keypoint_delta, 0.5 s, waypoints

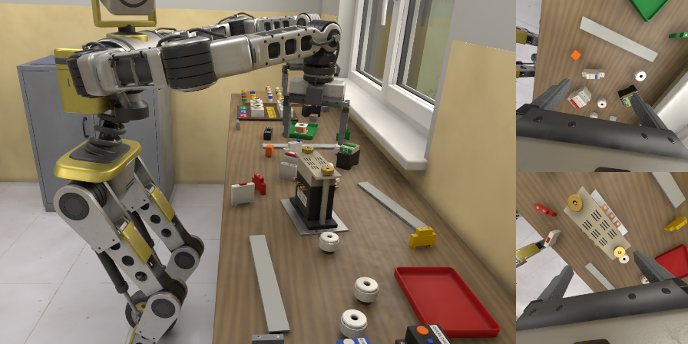R 131 277 871, 0 100 0, 95 0 -30, 110. L 153 277 1321, 0 100 0, 98 0 22, 110. Base. Camera 502, 1 39 92, 100 -3 0

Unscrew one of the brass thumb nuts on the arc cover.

R538487480551500497450500504 L500500500 B500500500
